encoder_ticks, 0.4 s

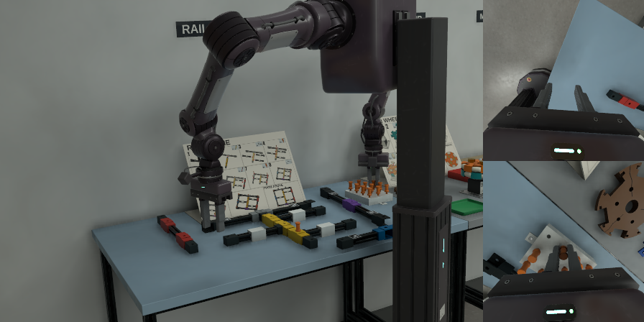R joints 56 80 -123 88 -23 -3 -9, 234 -504 48, 0 0 -100, -96 -28 0, 15. L joints 57 84 -99 111 -50 -17 10, 300 394 152, 0 0 -100, 98 -17 0, 44. Torso joints 901. Base. Camera -555 1413 602, 58 -79 -21, -81 -58 -6
2689,2962,644,3047,1785,2011,1945,15,2695,3009,921,3306,1476,1860,2165,44,901,0,0,2048

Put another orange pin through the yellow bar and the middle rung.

2703,2985,652,3069,1765,2006,1936,0,2694,3010,921,3306,1477,1860,2165,44,901,0,0,2048
